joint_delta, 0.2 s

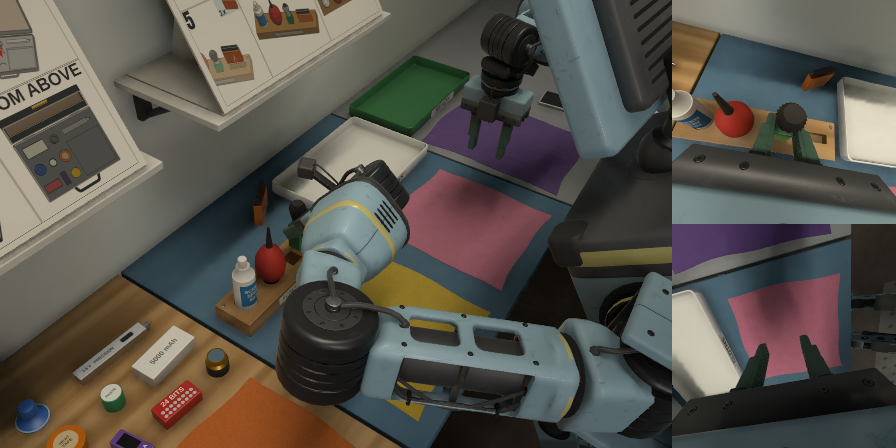R joints 146 49 -97 120 -71 92 -18, 431 -202 928, -1 0 -100, -100 1 1, 44. L joints 133 37 -102 113 49 -72 -96, 617 136 878, 71 -3 -71, -3 -100 1, 23. Torso joints 296. Base. Camera 152 754 1574, 40 -63 -66, -83 -55 3

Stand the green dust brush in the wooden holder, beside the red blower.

L483503493485481511503494 B500500500
